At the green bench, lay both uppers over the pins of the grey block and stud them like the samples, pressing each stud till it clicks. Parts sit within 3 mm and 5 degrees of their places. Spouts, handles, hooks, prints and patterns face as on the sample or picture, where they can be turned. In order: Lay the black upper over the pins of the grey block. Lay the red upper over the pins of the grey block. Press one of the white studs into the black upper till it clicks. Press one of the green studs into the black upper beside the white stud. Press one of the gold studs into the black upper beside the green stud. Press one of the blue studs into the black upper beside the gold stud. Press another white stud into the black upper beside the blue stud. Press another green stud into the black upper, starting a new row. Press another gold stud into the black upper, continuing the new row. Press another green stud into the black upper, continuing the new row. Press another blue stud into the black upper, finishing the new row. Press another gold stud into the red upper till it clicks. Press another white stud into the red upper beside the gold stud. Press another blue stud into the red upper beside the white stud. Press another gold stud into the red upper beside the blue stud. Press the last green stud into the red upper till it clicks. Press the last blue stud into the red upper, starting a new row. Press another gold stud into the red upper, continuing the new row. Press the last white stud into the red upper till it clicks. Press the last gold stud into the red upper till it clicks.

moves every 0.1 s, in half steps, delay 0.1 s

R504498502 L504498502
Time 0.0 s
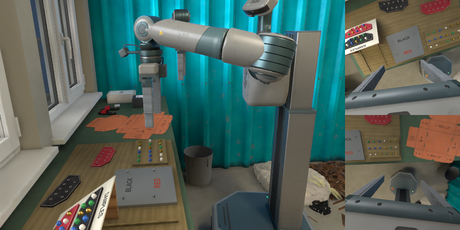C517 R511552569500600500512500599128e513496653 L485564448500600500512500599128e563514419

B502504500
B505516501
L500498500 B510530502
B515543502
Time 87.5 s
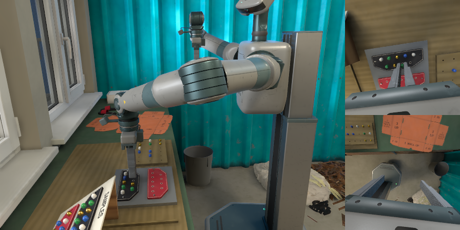C517 R533552619500600500511500599128e546509698 L462621461500600500493500600011e518527403

L503518499
L503520499
L504524497
L504532496
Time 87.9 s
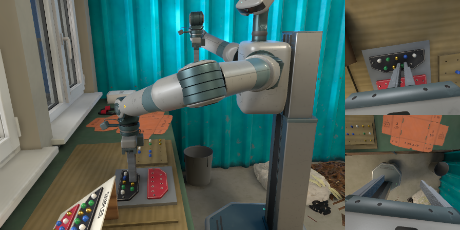C517 R533551619500600500511500599128e546509698 L462624461500600500493500600011e518528403

L504534496
hold
hold
hold
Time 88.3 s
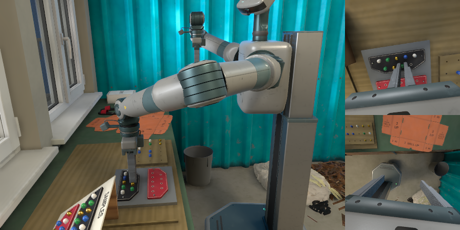C517 R534552619500600500510500599128e546509698 L462625461500600500493500600011e517529403

L504516497
L503506499
L502502501
L502498501500500500510
L502498501500500500509
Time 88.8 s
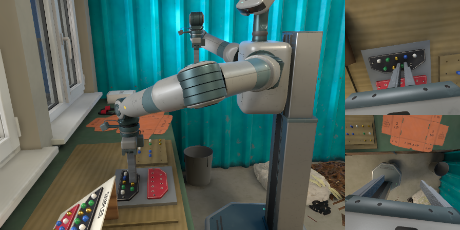C517 R533552619500600500511500599128e546510698 L462625461500600500493500600011e518529403

hold
hold
L502494501
L502476505
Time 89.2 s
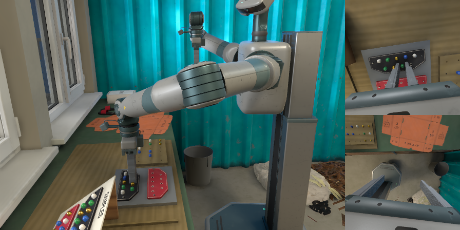C517 R533552619500600500511500599128e546509698 L462625461500600500493500600020e518529403

L505456516500500500504e495478506
L513452549e479474519
L522460585e459472537
L526476616
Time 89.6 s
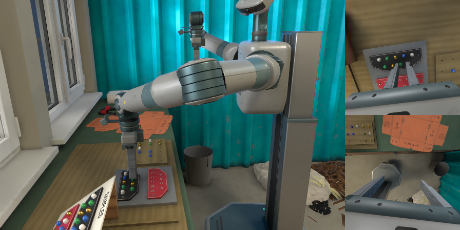C517 R533551619500600500511500599128e546509698 L463620464500600500493500600024e517526403

L528488631
L532496637
L533500638e423490586
L533500638
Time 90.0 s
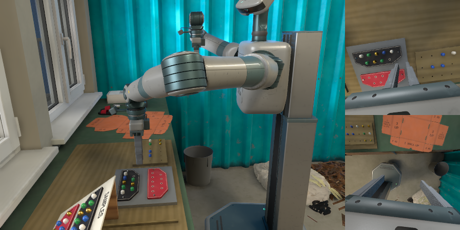C517 R533552619500600500511500599128e546509698 L468617487500600499493501600024e503523417

L532502633
L526512612
L521526582
L512536547
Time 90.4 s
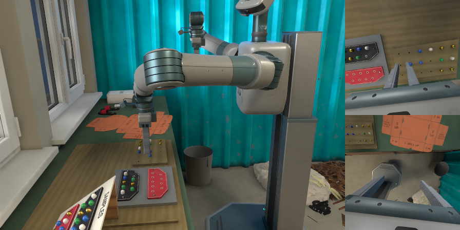C517 R533552619500600500511500599128e546510698 L472618507500600499493501600024e494523430

L508536520
L503530504
L503522499
L500514500
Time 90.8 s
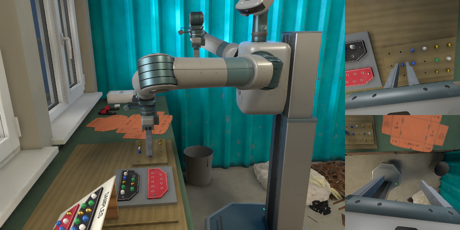C517 R533552619500600500511500599128e546510698 L474624513500600500493500600024e490527435

hold
hold
hold
hold
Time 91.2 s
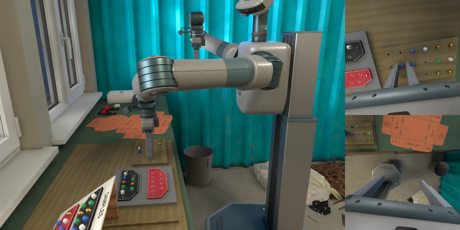C517 R533552619500600500511500599128e546510698 L474626513500600500493500600024e490528435

hold
hold
L504500497
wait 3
L501498498500500500476
hold
hold
